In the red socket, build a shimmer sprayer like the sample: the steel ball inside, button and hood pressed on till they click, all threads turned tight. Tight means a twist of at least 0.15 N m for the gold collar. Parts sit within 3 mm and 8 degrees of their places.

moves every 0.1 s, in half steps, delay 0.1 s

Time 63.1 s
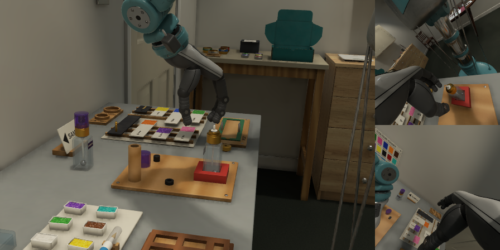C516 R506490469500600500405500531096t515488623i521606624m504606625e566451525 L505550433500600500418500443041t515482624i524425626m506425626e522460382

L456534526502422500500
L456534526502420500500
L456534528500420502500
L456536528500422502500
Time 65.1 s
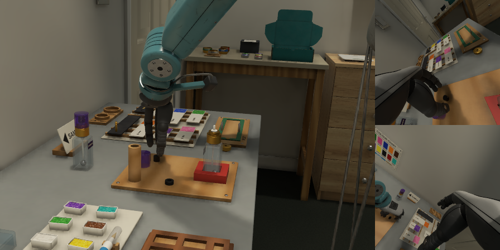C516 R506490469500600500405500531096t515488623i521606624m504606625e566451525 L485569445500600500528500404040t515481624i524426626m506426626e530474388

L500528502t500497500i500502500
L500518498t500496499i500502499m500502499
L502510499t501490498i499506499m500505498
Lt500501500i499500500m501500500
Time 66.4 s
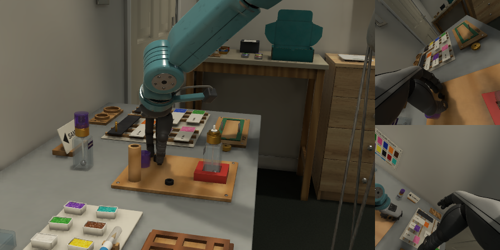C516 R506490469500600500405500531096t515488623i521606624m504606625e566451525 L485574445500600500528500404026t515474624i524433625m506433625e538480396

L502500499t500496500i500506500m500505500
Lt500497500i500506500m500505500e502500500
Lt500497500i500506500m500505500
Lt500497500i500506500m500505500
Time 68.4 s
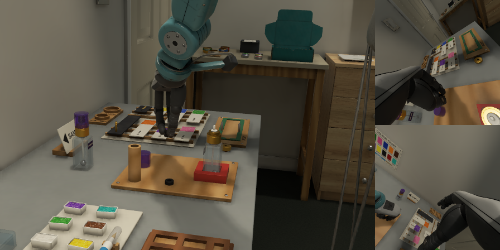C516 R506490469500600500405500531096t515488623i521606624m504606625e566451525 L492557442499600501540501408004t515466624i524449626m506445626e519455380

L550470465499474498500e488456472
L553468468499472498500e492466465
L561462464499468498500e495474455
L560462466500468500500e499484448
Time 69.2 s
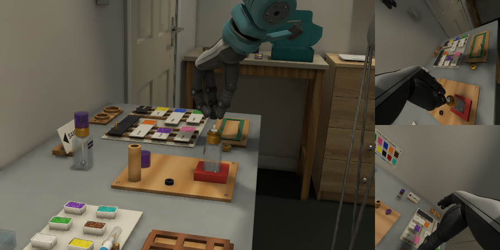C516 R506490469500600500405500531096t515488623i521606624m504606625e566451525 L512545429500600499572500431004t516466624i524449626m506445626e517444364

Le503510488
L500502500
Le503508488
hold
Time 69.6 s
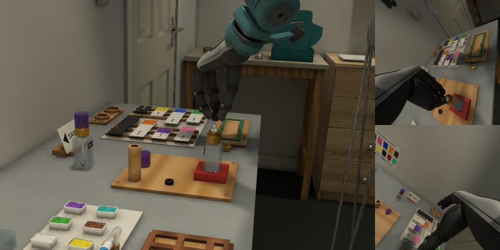C516 R506490469500600500405500531096t515488623i521606624m504606625e566451525 L513546429500600500572500430004t515466625i524449626m506445626e517446362

hold
L500502500
L500506502e503512495
L499510504e505520495
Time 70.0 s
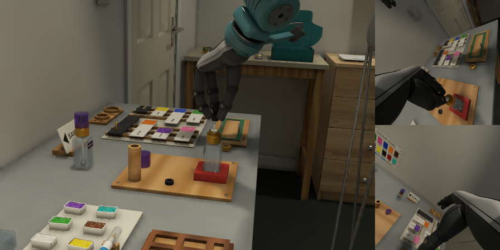C516 R506490469500600500405500531096t515488623i521606624m504606625e566451525 L513546429500600500572500430004t515466625i524449626m506445626e518446361

L497510503e506520493
L498510501e505518495
L500506500e504514491
L500506500e505512489
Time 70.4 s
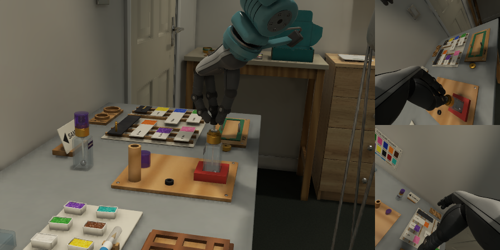C516 R506490469500600500405500531096t515488623i521606624m504606625e566451525 L512548430500600500572500431004t515466625i524449626m506445626e519451360

L500504500e506514491
L500504500e506514491
L500506500e506516491
Le504512491
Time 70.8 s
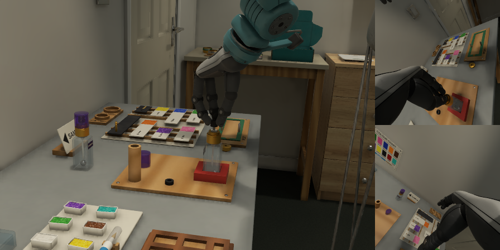C516 R506490469500600500405500531096t515488623i521606624m504606625e566451525 L512549430500600500572500430004t515466625i524449626m506445626e520453358

L500502500
Le504508491
hold
hold
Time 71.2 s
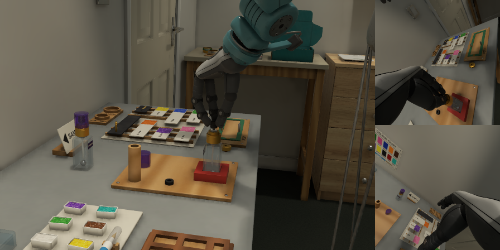C516 R506490469500600500405500531096t515488623i521606624m504606625e566451525 L512549430500600500572500430004t515466625i524449626m506445626e521455356

hold
hold
hold
hold
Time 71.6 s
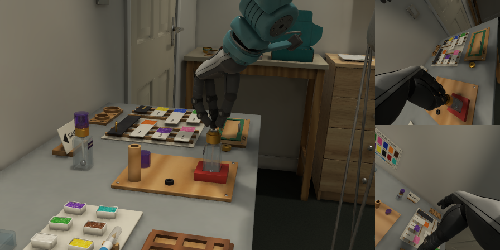C516 R506490469500600500405500531096t515488623i521606624m504606625e566451525 L512549430500600500572500430004t515466625i524449626m506445626e521455356

hold
hold
hold
hold
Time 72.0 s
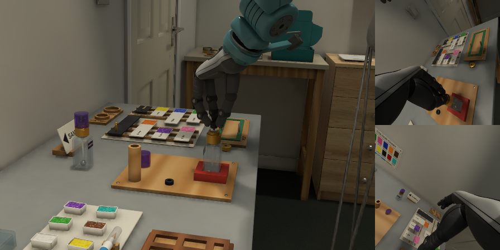C516 R506490469500600500405500531096t515488623i521606624m504606625e566451525 L512549430500600500572500430004t515466625i524449626m506445626e521455356

hold
Lt500493498
Lt500497499i500501499m500502499
Lt500501500i500499500m500499500
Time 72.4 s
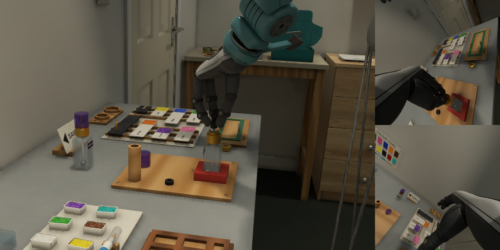C516 R506490469500600500405500531096t515488623i521606624m504606625e566451525 L512549430500600500572500430004t515466625i524449626m506445626e521455356

Lt500501500
Lt500501500i500498500m500498500
Lt500502500i500497500m500498500
Lt500504500i500496500m500496500
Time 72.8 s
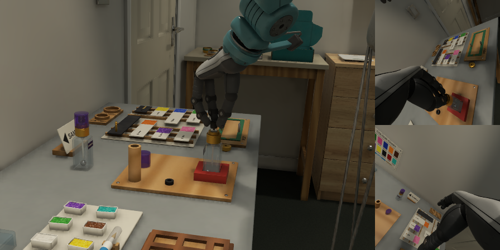C516 R506490469500600500405500531096t515488623i521606624m504606625e566451525 L512549430500600500572500430008t515468625i524447626m506442626e521455356

L500498500t500508500i500485500m500491500
L500486502t500513500i500483500m500486500
L495474505t500512500i499483500m500487500
L482478514t500506500
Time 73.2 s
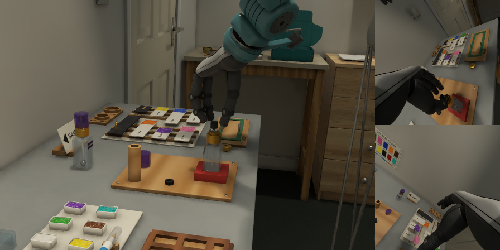C516 R506490469500600500405500531096t515488623i521606624m504606625e566451525 L512548430500600500572500431030t515477625i524433626m506432626e521455356

L472490522
L476508521
L487522511
L497528503
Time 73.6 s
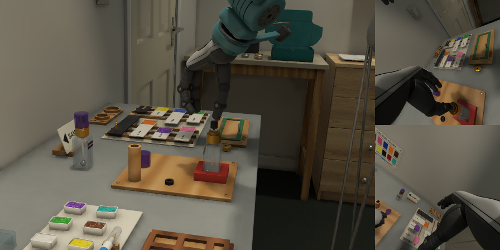C516 R506490469500600500405500531096t515488623i521606624m504606625e566451525 L508547434500600500572500430040t515481625i523426626m506426626e519453359

L500528500m501500499
L500522498
Lt502496500
L497510497t502496500e502504500
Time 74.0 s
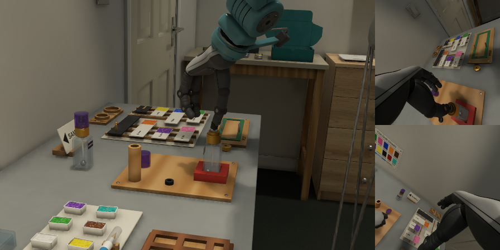C516 R506489469500600500405500531096t515488623i521606624m504606625e566451525 L508549434500600499572499430042t514483624i523426626m507426625e520455360

L499500498t502495500e500498498
L499492498t502495500e500494494
L498484500
L489484501502498500500
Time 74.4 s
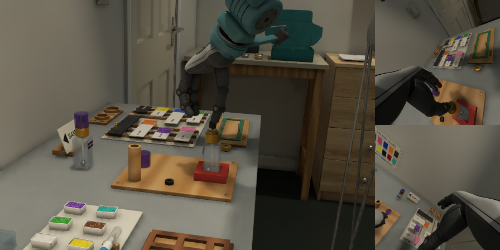C516 R506490469500600500405500531096t515488623i521606624m504606625e566451525 L507547434500600499572500430038t516479624i523426626m507426625e519453360

L474490506502496500500t500501500
L446516509500492500500t499502500
L422540513500490500500
L409560518500488500500e504532559
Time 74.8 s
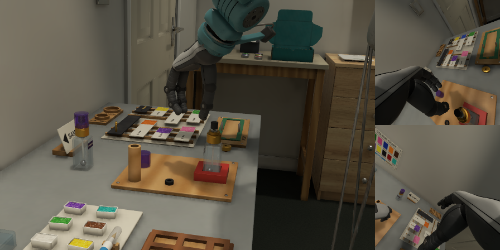C516 R506490469500600500405500531096t515488623i521606624m504606625e566451525 L497550435500600500575500434039t515480624i523426626m507426625e519454364

L407564518500488500500
L419560517500490502500e520550559
L440550509500492502500
L468534504
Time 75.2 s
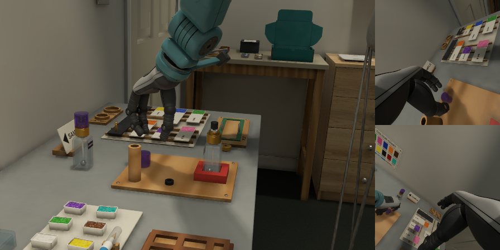C516 R506490469500600500405500531096t515488623i521606624m504606625e566451525 L482561438501600500579499439039t515480624i523426626m507426625e521460374

L487518503502498500500
L498510501
L498504500
hold
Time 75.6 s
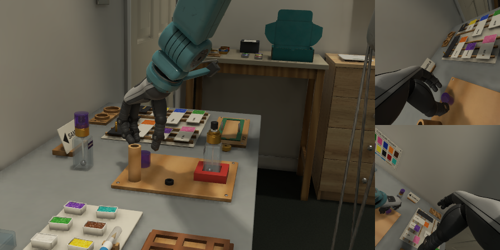C516 R506490469500600500405500531096t515488623i521606624m504606625e566451525 L479564439500600500580500440039t515480624i523426626m507426625e523465379

hold
L500514500t500501500m500499500
L498528500
L500534500
L500530502
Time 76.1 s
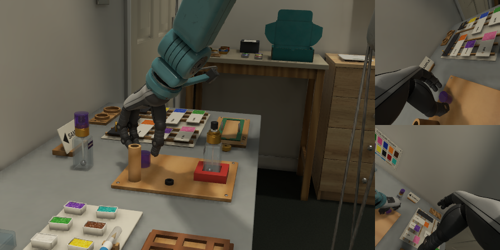C516 R506490469500600500405500531096t515488623i521606624m504606625e566451525 L479569439501600500580500440040t515481624i523426626m507425625e526469382

L500522500
L500512500
Le505512495
hold
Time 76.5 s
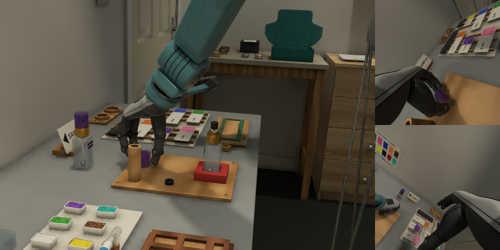C516 R506490469500600500405500531096t515488623i521606624m504606625e566451525 L479572439500600500580500440040t515481624i523426626m507425625e527471383

hold
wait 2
Lt500495500i500506499m500505500
hold
Lt500495500i500506500
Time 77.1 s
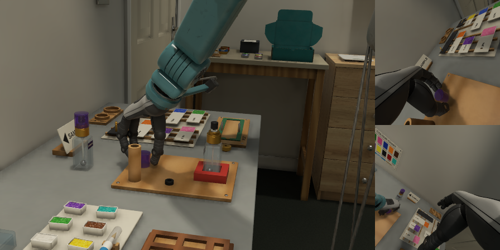C516 R506490469500600500405500531096t515488623i521606624m504606625e566451525 L479572439500600500580500440033t515478624i523430625m507429625e528472383

Lt500496500i500504500m500505500
Lt500496500i500504500m500505500
Lt500496500i500505500
Lt500496500m500505500
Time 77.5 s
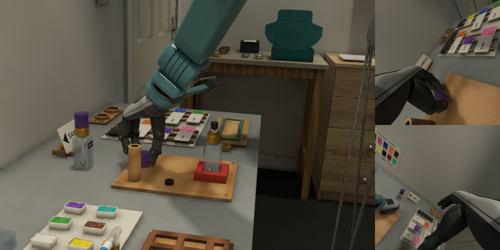C516 R506490469500600500405500531096t515488623i521606624m504606625e566451525 L479572439500600500580500440024t515474624i523435625m507434625e528472383

Lt500496500i500504500m500505500
Lt500501500i500499500
Lt500494498i500503499m499501499
L500502500t501487497i499505499m499503498
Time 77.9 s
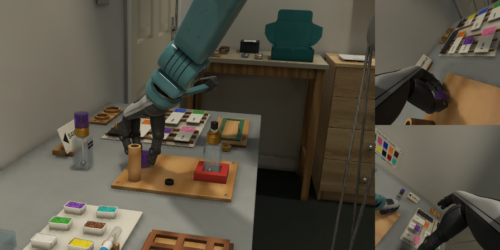C516 R506490469500600500405500531096t515488623i521606624m504606625e566451525 L479572439500600500580500440022t515474625i524436625m507437626e528472383

L500500500i499506499
L500492500t501489497m500504498
L500482500t501489497i499507498m500505498
L506462500
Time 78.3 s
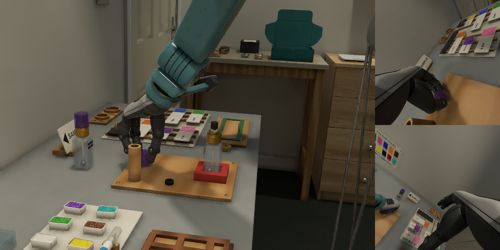C516 R506490469500600500405500531096t515488623i521606624m504606625e566451525 L479570439500600500580500440019t515471624i523436626m506436625e527471381

L517442496498500500500
L538430489499500498500t501488497m500506498
L562428485497500495500t501487497i499508498
L580432479497500495500t501485496i499508497m500507497
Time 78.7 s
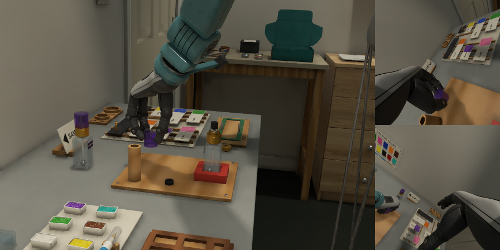C516 R506490469500600500405500531096t515488623i521606624m504606625e566451525 L486557437501600499581498441019t515471624i524437626m506436625e522462369

L588440477496500493500
L593446474496500493500i499508497
L588452477496500493500t502485496m500507498
L571466481498500493500
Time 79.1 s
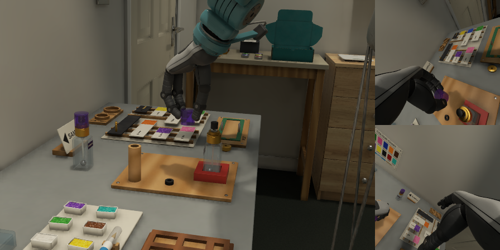C516 R506490469500600500405500531096t515488623i521606624m504606625e566451525 L502546432505600497581495441019t514471624i524437625m506437625e521458359

L551482486497500495500e500488485
L531494493
L515502498499500498500
hold
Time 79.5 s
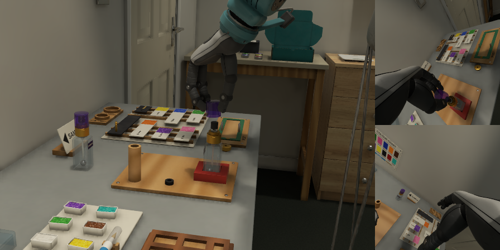C516 R506490469500600500405500531096t515488623i521606624m504606625e566451525 L512543430507600496580492441019t514471624i524437625m507437625e522456354

hold
L500502500
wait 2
Lt503485496
hold
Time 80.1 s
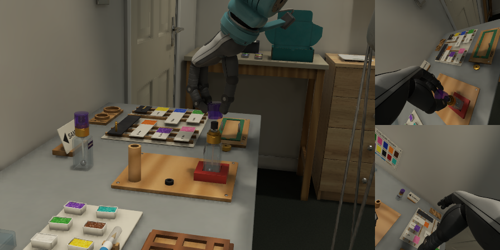C516 R506490469500600500405500531096t515488623i521606624m504606625e566451525 L512543430508600495580491441019t514471624i524437625m507437625e522456354

hold
L500506498501500502500
L500512498
L498518500499500498500
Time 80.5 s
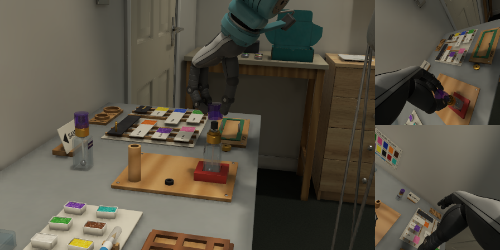C516 R506490469500600500405500531096t515488623i521606624m504606625e566451525 L512544429507600496581492441019t515471624i524437625m507437625e522457354

L495520503496500493500
L493520504492500490500
L492516506492500492500
L495512505495500495500
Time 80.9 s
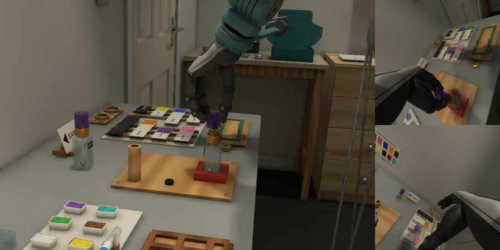C516 R506490469500600500405500531096t515488623i521606624m504606625e566451525 L511548430512599492580485442019t515471624i524437625m507437625e521457358

L498508501
L503504497500500498500
L505502495
L508502494
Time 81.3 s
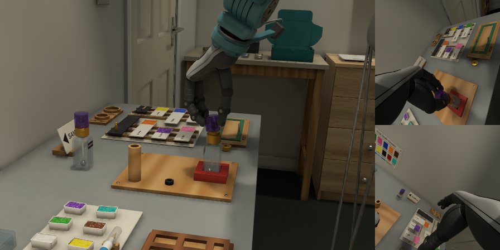C516 R506490469500600500405500531096t515488623i521606624m504606625e566451525 L511549430514599491580483442019t515471624i524437625m507437625e521457358

L508500494503500505500
L508502494508500510500
L507504496511500515500
L505502497514500520500
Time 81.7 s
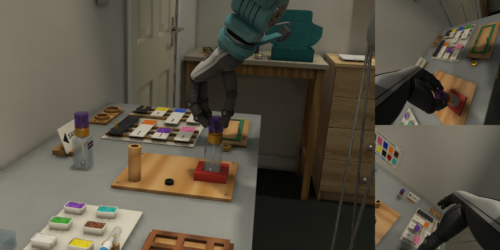C516 R506490469500600500405500531096t515488623i521606624m504606625e566451525 L513550429509599494580489441019t515471624i524437625m507437625e522459356

L504502499514500520500
L500502498509500513500e509512488
hold
L498500501
